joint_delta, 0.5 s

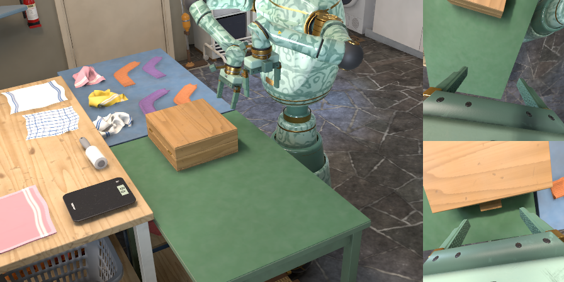R joints 106 4 -121 117 90 -75 139, 363 1 951, 27 2 -96, 1 -100 -1, 110. L joints 105 69 -82 112 149 -133 4, 404 349 1160, 0 0 -100, -100 0 0, 109. Torso joints 380. Base. Camera 1271 1749 1966, -37 -77 -52, -89 46 -5

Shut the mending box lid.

R608617536568608491401500 B500500500
